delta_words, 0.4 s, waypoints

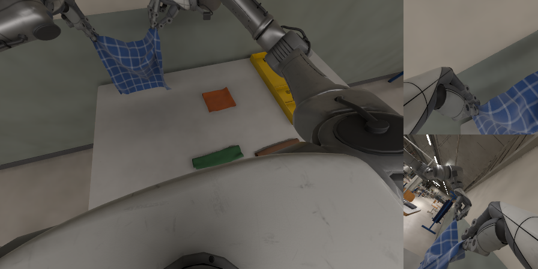R -178 278 597, -70 71 -13, -69 -71 -13, 0, tips 17 41 135, 27 55 136, 8 52 136, -11 47 60. L -388 277 525, 8 97 21, 31 17 -93, 0, tips 17 -42 136, 27 -52 135, 8 -52 136, -11 -47 60. Base. Camera 1461, 0 90 43, 100 0 0

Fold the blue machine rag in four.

R right 8 down 12t503522492i496490496m498490495r500499500 L left 6 down 12 near 4 tipleft 1t503477491i496510497m498509495r500501500 B500500500
